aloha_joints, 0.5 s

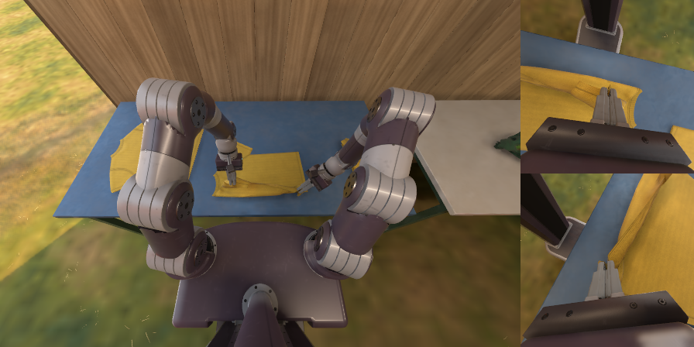R joints 21 32 24 114 44 42 -9, 325 -179 64, -15 55 -82, 82 53 21, 4. L joints -11 22 25 104 6 49 9, 340 113 113, -34 -2 -94, -4 100 0, 4. Torso joints 690. Base. Head 0 60. Camera 9 -1 749, 50 0 -87, 0 -100 0
[-0.198, 0.388, 0.432, 1.814, 0.113, 0.849, 0.150, 0.04, 0.363, 0.563, 0.410, 1.991, 0.772, 0.724, -0.153, 0.05, 0.690, 0.000, 0.000, 0.000, 0.000, 1.047]

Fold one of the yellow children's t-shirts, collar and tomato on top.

[-0.187, 0.481, 0.419, 1.732, 0.114, 0.905, 0.140, 0.06, 0.403, 0.597, 0.401, 1.991, 0.845, 0.761, 0.044, 0.06, 0.690, 0.000, 0.000, 0.000, 0.000, 1.047]
